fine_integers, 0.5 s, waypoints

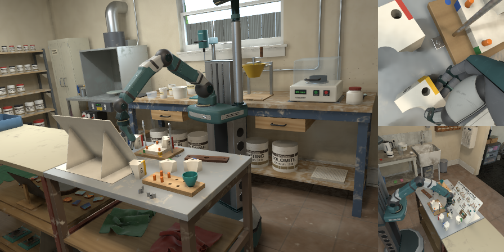R 630 -18 857, 41 -44 -80, -54 59 -60, 30, tips 15 23 124, 24 70 125, 6 66 125. Base. Camera 1182 1421 1346, -55 -79 -26, -81 59 -8
62992,-1817,85681,-10116,25879,-8659,3018,1503,2278,12433,2401,6984,12508,624,6607,12458,0,0,0

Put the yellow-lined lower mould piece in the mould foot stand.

64328,-1331,85629,-4683,28487,-9525,1427,1524,2875,12362,2385,6733,12468,624,6425,12416,-1,0,0
